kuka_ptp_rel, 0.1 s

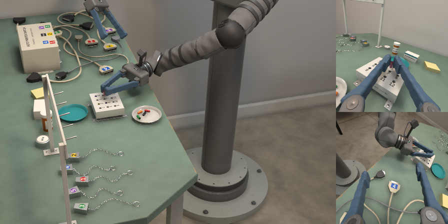R joints 26 72 -34 113 134 -68 110, 453 -241 147, 14 77 -62, 92 13 38, 124. L joints 71 2 -121 78 8 -94 -26, 678 -72 77, 99 -13 -4, -13 -99 3, 7. Camera 1866 1102 1128, -66 -50 -57, -62 79 3

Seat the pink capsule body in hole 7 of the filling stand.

L: GRIP(8.0)
